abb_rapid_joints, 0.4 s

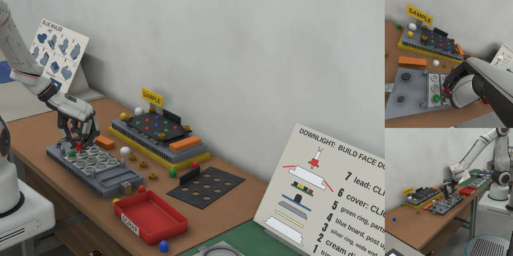R joints -41 3 137 -70 52 106, 450 180 92, 1 1 -100, 82 -57 0, 15, tips 22 47 177, 34 83 178, 9 83 178, -14 61 79, -31 59 72. Torso joints 502. Base. Camera -459 -1275 909, 64 65 -41, 72 -69 1
MoveAbsJ [-41.5,3.5,136.7,-69.9,51.7,106.2], vmax, fine, tool0;
g_MoveTo 15.1;
Set_thumb [22.0,46.6,176.5];
Set_index [34.1,82.7,178.1];
Set_middle [9.3,83.3,178.2];
Set_ring [-14.2,60.8,79.4];
Set_little [-31.0,59.2,72.1];
Set_torso [502.3];
Set_base [0.0,0.0,0.0];

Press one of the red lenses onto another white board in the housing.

MoveAbsJ [-40.2,2.1,141.5,-72.0,50.6,109.6], vmax, fine, tool0;
g_MoveTo 0.2;
Set_thumb [21.9,55.4,174.4];
Set_index [33.3,79.0,177.0];
Set_middle [9.0,78.8,176.5];
Set_ring [-14.6,60.9,79.3];
Set_little [-30.3,58.9,72.6];
Set_base [0.0,0.1,0.0];
